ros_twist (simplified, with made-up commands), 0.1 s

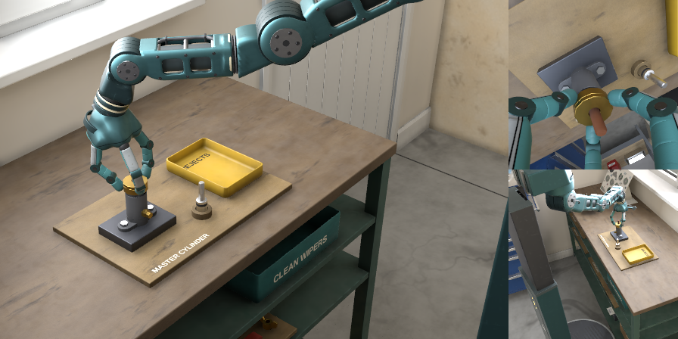R 570 268 121, -26 -10 -96, -90 -34 28, 41, tips 0 -30 152, 24 14 152, -24 14 151. Base. Camera -173 1355 979, 35 -77 -54, -90 -43 2

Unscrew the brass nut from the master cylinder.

twist: {linear: {x: 0.000, y: 0.000, z: 0.000}, angular: {x: 0.00, y: 0.00, z: 0.00}}
gripper: {position: 0.042}
thumb: {thumb_x: 0.000, thumb_y: 0.000, thumb_z: 0.000}
index: {index_x: 0.000, index_y: 0.000, index_z: 0.000}
middle: {middle_x: 0.000, middle_y: 0.000, middle_z: 0.000}
cmd_vel: {linear: {x: 0.000, y: 0.000}, angular: {z: 0.00}}
